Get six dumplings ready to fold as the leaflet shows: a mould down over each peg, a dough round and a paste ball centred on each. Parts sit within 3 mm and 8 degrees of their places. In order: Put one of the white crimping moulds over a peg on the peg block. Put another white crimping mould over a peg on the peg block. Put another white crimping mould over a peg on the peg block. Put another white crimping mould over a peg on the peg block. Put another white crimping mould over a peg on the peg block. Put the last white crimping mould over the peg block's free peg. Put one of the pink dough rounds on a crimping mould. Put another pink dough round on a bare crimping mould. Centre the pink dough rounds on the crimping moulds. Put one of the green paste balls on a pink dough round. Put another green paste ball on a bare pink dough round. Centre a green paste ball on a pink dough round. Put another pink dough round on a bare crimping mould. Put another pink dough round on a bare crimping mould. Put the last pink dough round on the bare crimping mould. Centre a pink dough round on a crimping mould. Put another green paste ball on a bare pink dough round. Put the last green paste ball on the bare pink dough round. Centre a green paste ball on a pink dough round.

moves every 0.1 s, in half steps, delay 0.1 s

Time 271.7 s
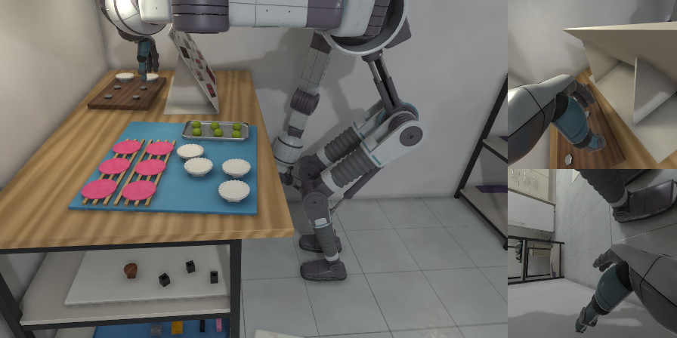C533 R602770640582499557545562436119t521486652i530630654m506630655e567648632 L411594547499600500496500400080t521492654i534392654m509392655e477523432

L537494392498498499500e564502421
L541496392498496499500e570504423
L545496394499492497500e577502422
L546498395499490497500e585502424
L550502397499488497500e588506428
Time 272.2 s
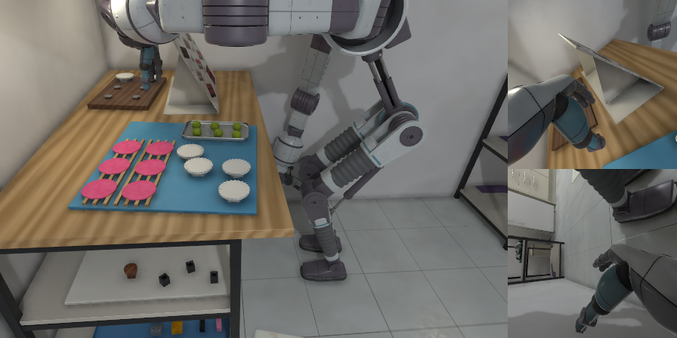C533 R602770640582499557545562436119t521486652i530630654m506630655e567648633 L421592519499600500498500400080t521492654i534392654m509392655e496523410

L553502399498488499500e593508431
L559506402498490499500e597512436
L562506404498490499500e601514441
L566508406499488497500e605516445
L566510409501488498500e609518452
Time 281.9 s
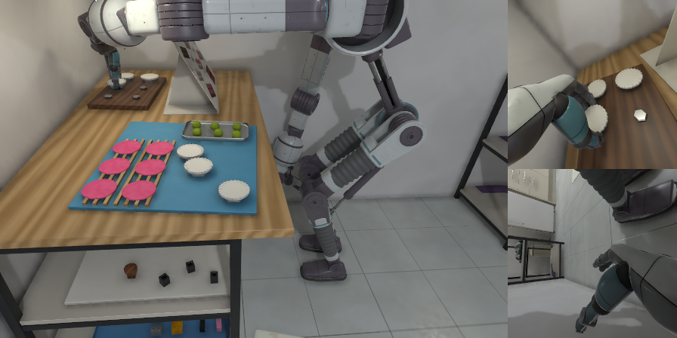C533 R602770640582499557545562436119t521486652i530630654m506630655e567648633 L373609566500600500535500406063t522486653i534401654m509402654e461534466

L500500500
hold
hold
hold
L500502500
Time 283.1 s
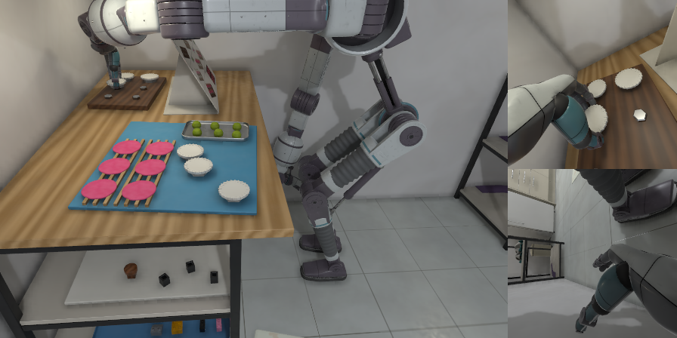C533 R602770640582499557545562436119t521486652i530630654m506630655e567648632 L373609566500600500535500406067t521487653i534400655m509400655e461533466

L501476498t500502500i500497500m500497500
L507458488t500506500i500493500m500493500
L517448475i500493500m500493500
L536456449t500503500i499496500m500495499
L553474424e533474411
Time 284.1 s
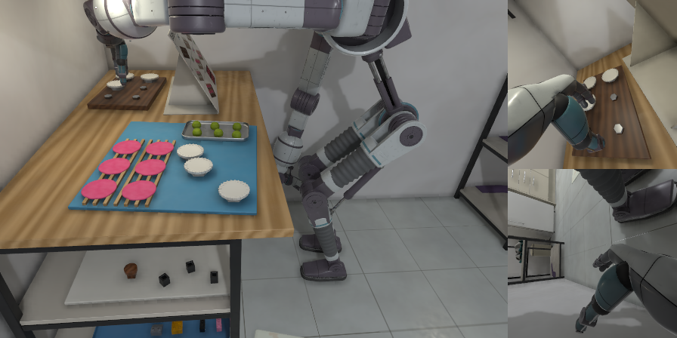C533 R602770640582499557545562436119t521486652i530630654m506630655e567648632 L389597544499600500535501406080t521493653i533392655m509392654e475524436

Re502500504 L566502406e566500413
L566504406499494497500
L564504405499488497500
L564506405499480497500e585494420
L563504407498472499500e592490421
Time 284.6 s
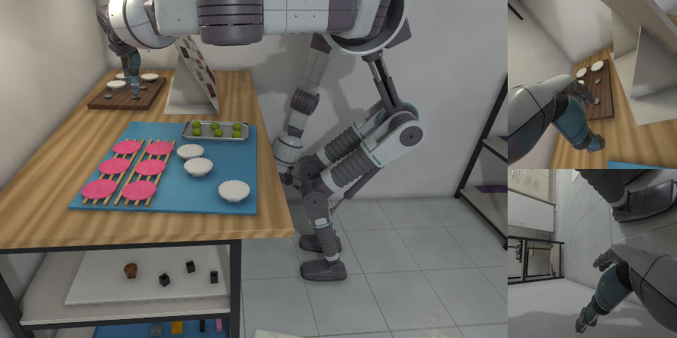C533 R602770640582499557545562436119t521486652i530630654m506630655e567648632 L408598517499600500539501408080t521493653i533392655m509392654e494524413

L565504408498468499500e597496427
L565506408499468497500e602506432
L563506407501470498500e606510436
L565508408501470498500e610516441
L565508408498470499500e613520447
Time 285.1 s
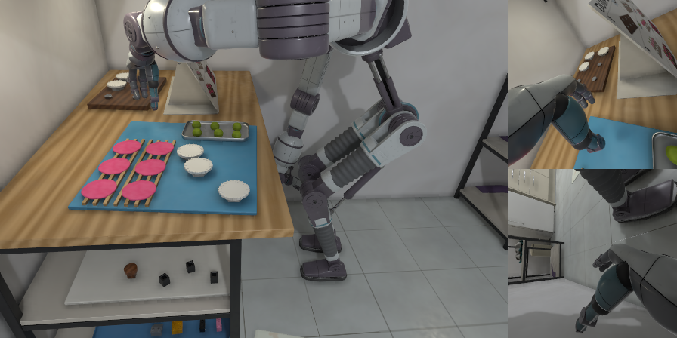C533 R602770640582499557545562436119t521486652i530630654m506630655e567648632 L426599492500600500563500422080t521493653i533392655m509392654e521524393

L565506408498470499500
L565508408498470499500
L566510406498468499500
L563510407500468500500
L565510408501470498500
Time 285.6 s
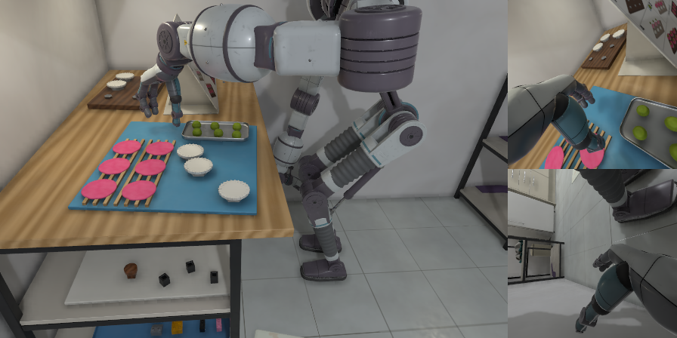C533 R602770640582499557545562436119t521486652i530630654m506630655e567648632 L442601471499600500581500441080t521493653i533392655m509392654e553531382

L565510408499470497500
L565510408498470499500e621534498
L564510410498470499500e617540505
L562510413498470499500
L553510424498474499500
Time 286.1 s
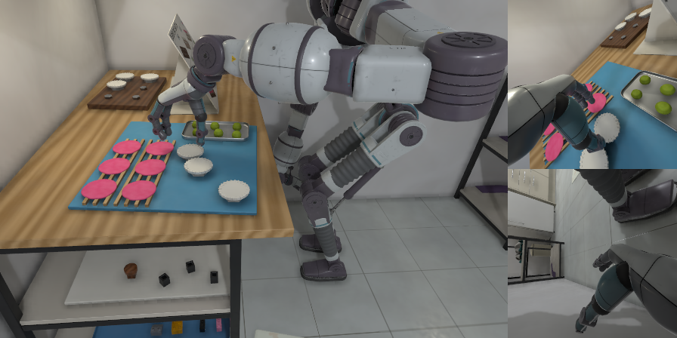C533 R602770640582499557545562436119t521486652i530630654m506630655e567648632 L461603444500600500595501469080t521493653i533392655m509392654e586540380

L542508439498480499500
L527504460500488500500
L515502478
L505500491
hold
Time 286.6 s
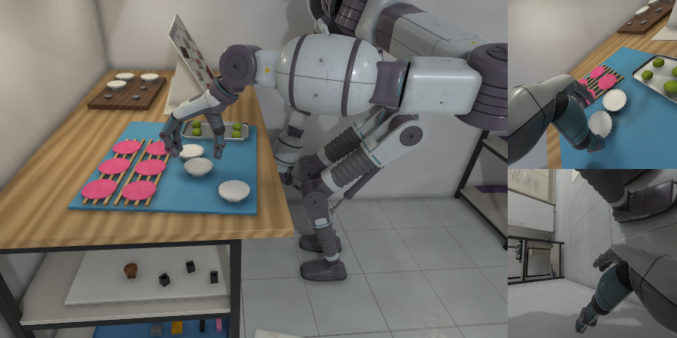C533 R602770640582499557545562436119t521486652i530630654m506630655e567648632 L471605430499600500599501484080t521493653i533392655m509392654e603544384

hold
L500502500
hold
L499516502e496504500
L500530504e493504500
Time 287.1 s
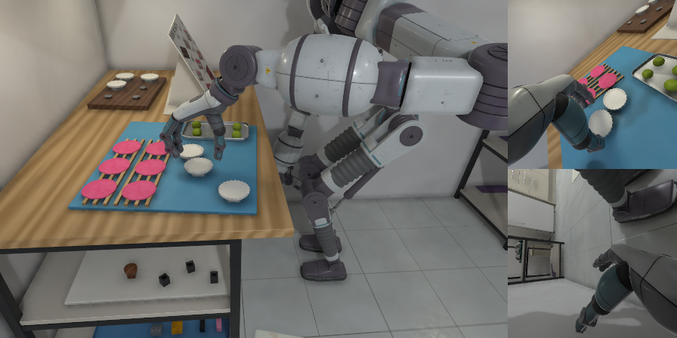C533 R602770640582499557545562436119t521486652i530630654m506630655e567648632 L471605429499600500599501484080t521493653i533392655m509392654e604544384

L501536503e496500500
L500532500t500497500i500501500m500501500e496498500
L500524500e496500500
L500512500t500493500i500503500m500503500e497502501
L500504500t500499500i500502500
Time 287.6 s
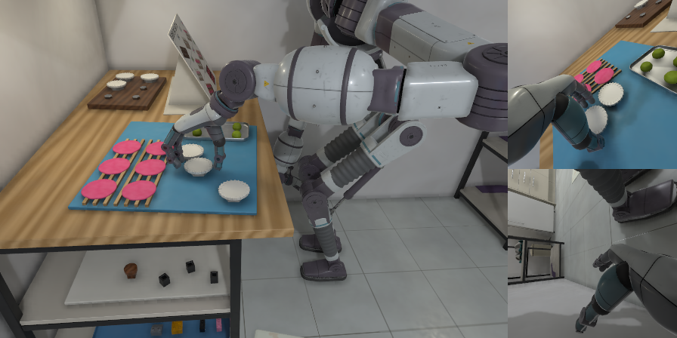C533 R602770640582499557545562436119t521486652i530630654m506630655e567648633 L471613430500600500599500484079t521491653i533392655m509392654e602544383

L500502500t500496500i500503500
Lt500502500i500501500
Lt500499500i500501500m500501500
Lt500496500i500504500m501505500
Lt500492500i500508500m501508500
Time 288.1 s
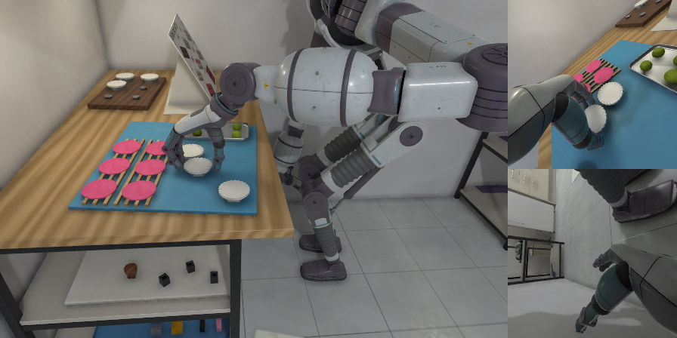C533 R602770640582499557545562436119t521486652i530630654m506630655e567648632 L471614430499600500599501484072t521488653i533396655m509395654e602544383

Lt500495500i500510500m500510500
Lt500498500i500501500m499500500
Lt500492500i500501500m500501500
Lt501485499i500502500m500502499
Lt501484499i499505500m500505499
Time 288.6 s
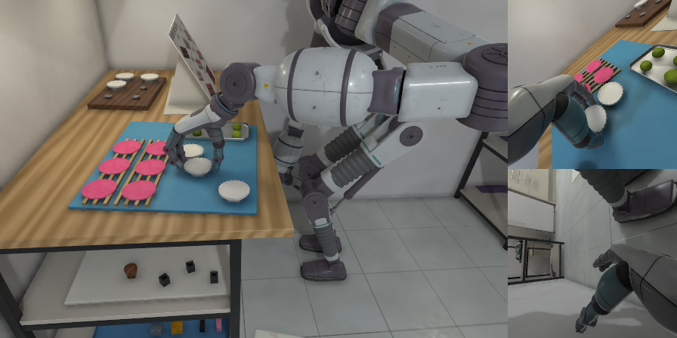C533 R602770640582499557545562436119t521486652i530630654m506630655e567648632 L471614430500600500599501484066t521486653i534400655m509399655e602544383

Li499508499m500508498
hold
Lt501486498
Lm500507499
hold
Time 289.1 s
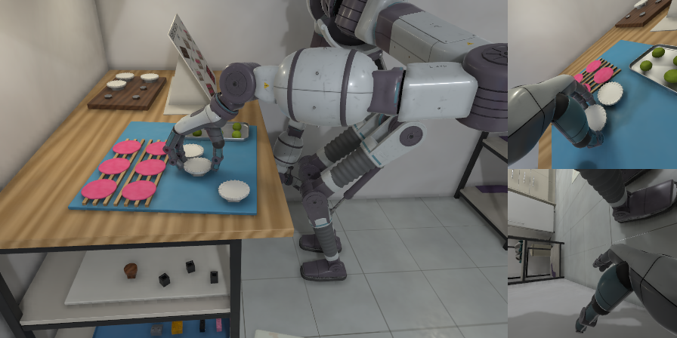C533 R602770640582499557545562436119t521486652i530630654m506630655e567648632 L471614430500600500599501484064t522484653i534400655m509399654e602544383

L500498500
L500482500500506500500
L498464503500512500500
L487448518500518500500
L473442535498524499500e457496491
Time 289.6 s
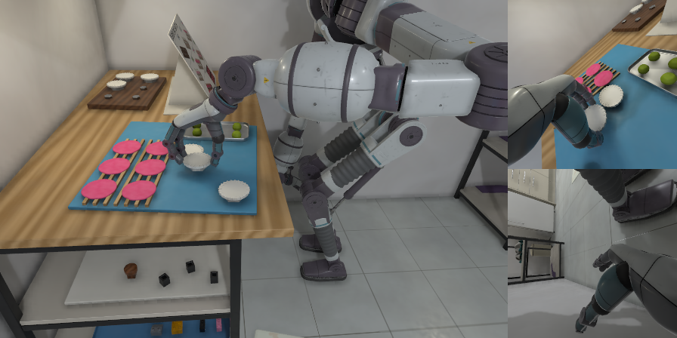C533 R602770640582499557545562436119t521486652i530630654m506630655e567648632 L471609430499600500598501478064t522484653i534400655m509399654e603544383

L455456557499526497500
L441478575501526498500
L435494585501526498500
L434498587500526500500
L436498588502526501500
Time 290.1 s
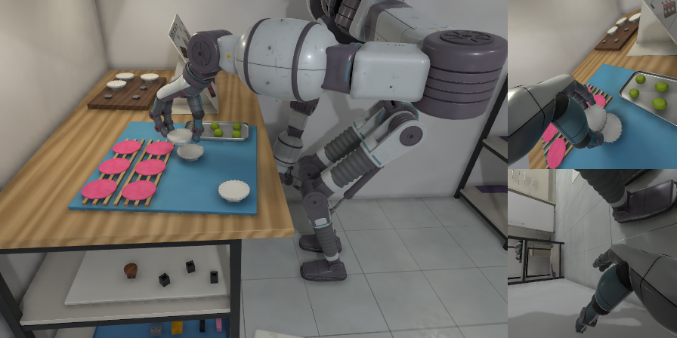C533 R602770640583499556544562436119t521486652i530630654m506630655e567648632 L459601446501600500591499458064t522484653i534400654m509399654e582538380

L436500588502526501500
L437500586502526501500
L437500586500526500500
L436500588499526502500e383474527
L434498587501526503500e385472535
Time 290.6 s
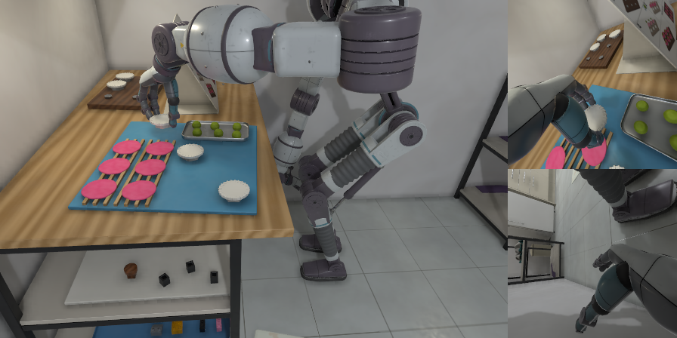C533 R602770640583499557544562436119t521486652i530630654m506630655e567648632 L440601471501600499576499435064t522484653i534400654m509399654e549531383

L437498586502526501500e389474540
L437498586502526501500e392478547
L438500587502526501500e396484553
L439498590502526501500e400488558
L441500591499526502500
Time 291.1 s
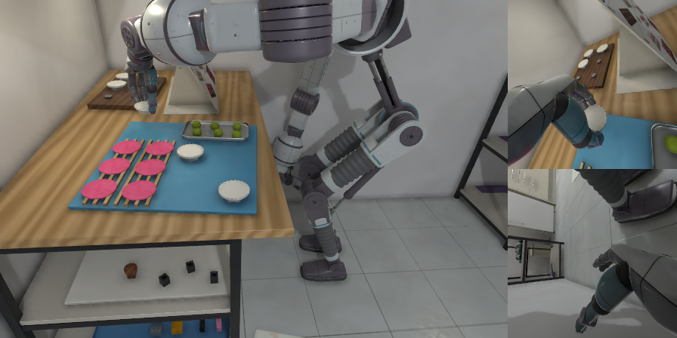C533 R602770640583500556544562436119t521486652i530630654m506630655e567648632 L422601494501600500558500419064t522484653i534400654m509399654e519524394

L441498591499524502500
L445500591502524501500e411504571
L447500592502526501500e416504574
L451500594502526501500e417512579
Re502500501 L453500598501526503500e423514582
